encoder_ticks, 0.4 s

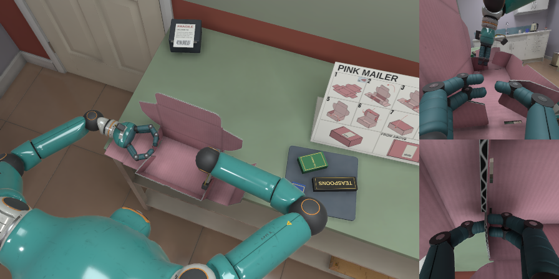R joints 83 56 -75 119 58 -80 -6, 467 -135 36, 32 -1 -95, 0 100 -1, 0, tips 0 -11 129, 12 4 130, -12 5 130. L joints 40 50 -35 90 140 -59 -13, 443 76 80, -5 -99 -10, -98 6 -17, 14, tips 0 17 129, 12 -16 130, -12 -11 129. Torso joints 449. Base. Camera 10 -302 1232, 41 17 -90, 35 -94 -2
2988,2689,1196,3401,2710,1135,1979,0,0,-11,129,12,4,130,-12,5,130,2507,2612,1650,3072,3644,1377,1902,14,0,17,129,12,-16,130,-12,-11,129,449,0,0,2048

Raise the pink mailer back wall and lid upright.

2991,2687,1196,3392,2720,1133,1972,0,0,-2,125,12,-8,119,-12,-1,129,2510,2617,1654,3061,3651,1366,1916,19,0,17,129,12,-16,130,-12,-22,133,447,0,0,2048
